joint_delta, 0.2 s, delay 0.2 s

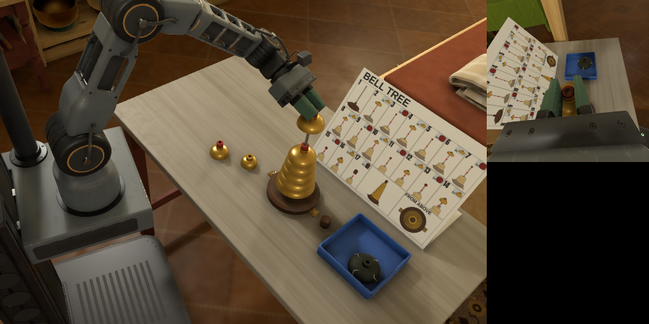R joints -6 22 104 -78 61 -62, 575 -108 1055, 39 -82 -43, -90 -43 0, 21. Torso joints 458. Base. Camera 54 -736 1734, 33 58 -74, 91 -41 8

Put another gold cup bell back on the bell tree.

R499506506493498514491 B500500500
